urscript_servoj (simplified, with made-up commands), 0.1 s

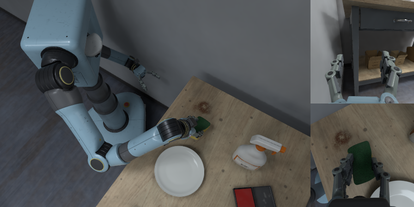R joints 23 39 108 58 -91 -12, 534 -337 961, 47 33 -82, 51 -86 -6, 43. L joints -17 -1 69 121 -62 39, 318 59 678, 66 -75 6, -75 -66 -1, 86. Torso joints 424. Camera 443 -689 1903, -8 44 -89, 100 0 -9
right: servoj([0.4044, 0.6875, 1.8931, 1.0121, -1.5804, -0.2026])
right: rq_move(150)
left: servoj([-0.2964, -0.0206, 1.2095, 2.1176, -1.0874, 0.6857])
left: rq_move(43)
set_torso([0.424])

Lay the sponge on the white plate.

right: servoj([0.3598, 0.9002, 1.8040, 1.2829, -1.4910, -0.3801])
right: rq_move(155)
left: servoj([-0.2968, -0.0204, 1.2120, 2.1172, -1.0860, 0.6876])
